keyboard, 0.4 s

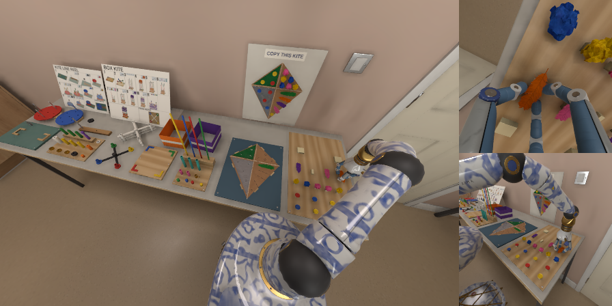R 621 754 407, 0 100 1, -97 -1 24, 27, tips 0 -24 147, 17 11 145, -17 12 146. Base. Camera 1520, 0 80 60, 100 0 0

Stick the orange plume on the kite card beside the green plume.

> r23 x15 index 1 -1 1 middle -1 -1 0
